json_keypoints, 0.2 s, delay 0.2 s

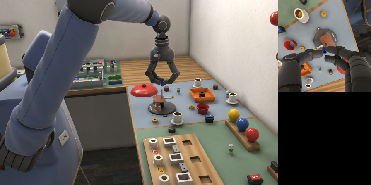R 582 133 128, 1 -1 -100, -91 41 -1, 6, tips 0 -16 159, 15 14 160, -15 10 160. Base. Camera 509 -975 571, -3 92 -40, 100 1 -4
{"arm": {"points": [580.7, 134.2, 248.2, 593.8, 127.5, 128.4, 570.2, 138.0, 128.0], "thumb": [0.0, -16.4, 158.5], "index": [15.2, 13.5, 160.1], "middle": [-15.2, 10.3, 159.5]}, "base": [0.0, 0.0, 0.000]}

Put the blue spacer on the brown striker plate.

{"arm": {"points": [579.3, 137.0, 236.3, 590.1, 131.1, 116.4, 568.3, 141.0, 116.3], "thumb": [0.0, -16.0, 157.7], "index": [15.2, 11.5, 159.3], "middle": [-15.2, 10.0, 159.4]}}
